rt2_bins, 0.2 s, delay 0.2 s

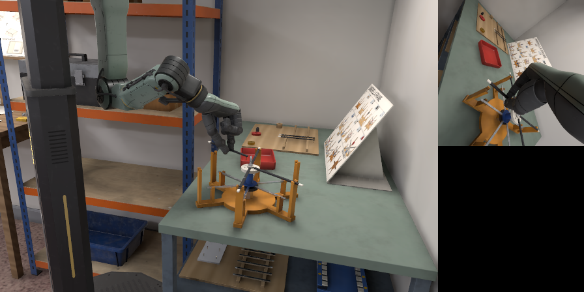R 301 -315 141, 18 -28 -94, 97 21 13, 0, tips 20 46 148, 22 66 150, 8 54 76, -14 51 68. Base. Camera -207 -1142 470, 47 82 -32, 87 -49 3

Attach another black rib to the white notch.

0 128 128 128 128 128 128 255 128 128 128 128 128 128 128 128 128 128 128 128 128 128 128
